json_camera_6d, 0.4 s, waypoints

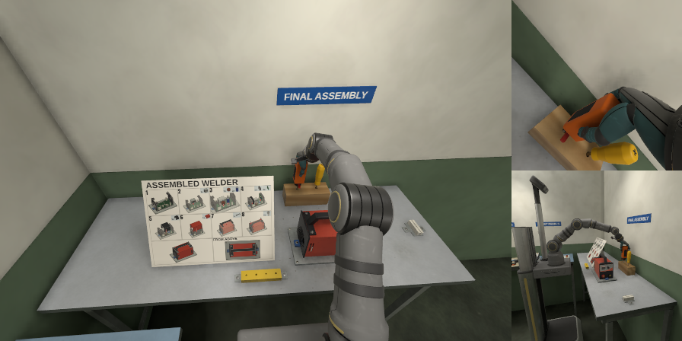R 180 0 846, 2 78 63, -11 -62 77, 36, tips 18 16 104, 17 65 105, 3 64 106. Base. Camera 715, 0 -77 -64
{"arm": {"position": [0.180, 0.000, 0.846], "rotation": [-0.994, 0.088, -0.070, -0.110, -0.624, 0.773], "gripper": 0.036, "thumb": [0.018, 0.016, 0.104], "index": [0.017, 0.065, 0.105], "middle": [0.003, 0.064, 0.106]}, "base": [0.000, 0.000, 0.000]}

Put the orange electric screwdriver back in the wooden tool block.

{"arm": {"position": [0.180, 0.000, 0.846], "rotation": [-0.994, 0.088, -0.071, -0.110, -0.623, 0.774], "gripper": 0.037, "thumb": [0.018, 0.015, 0.104], "index": [0.017, 0.066, 0.105], "middle": [0.003, 0.065, 0.106]}, "base": [0.000, 0.000, 0.000]}
